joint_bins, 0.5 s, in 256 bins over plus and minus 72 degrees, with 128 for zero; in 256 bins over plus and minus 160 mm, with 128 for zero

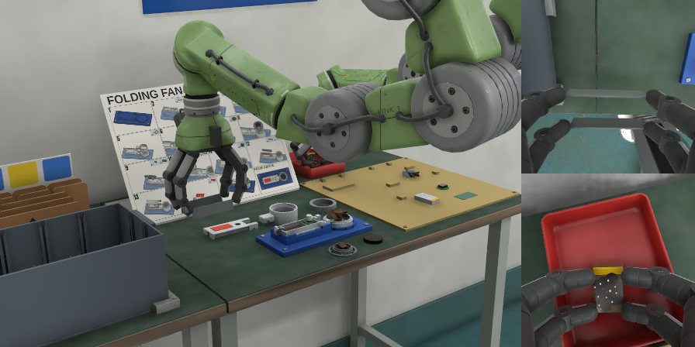R joints 13 34 21 29 156 64 -93, 735 -374 810, 45 -21 -87, -42 -91 0, 21, tips 18 -18 131, 18 19 131, -18 19 131, -18 -18 130. L joints 2 -27 89 49 124 144 -160, 471 208 930, 0 0 -100, -21 -98 0, 75, tips 18 43 146, 18 -48 146, -18 -46 146, -18 46 146. Torso joints 719. Base. Camera -369 913 1327, 68 -67 -31, -71 -70 -3

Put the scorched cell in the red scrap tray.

128 130 125 126 128 126 129 13 128 128 128 128 128 128 128 128 128 128 128 128 128 129 128 128 128 128 128 123 128 128 128 128 128 128 128 128 128 128 128 128 128 128 128 128
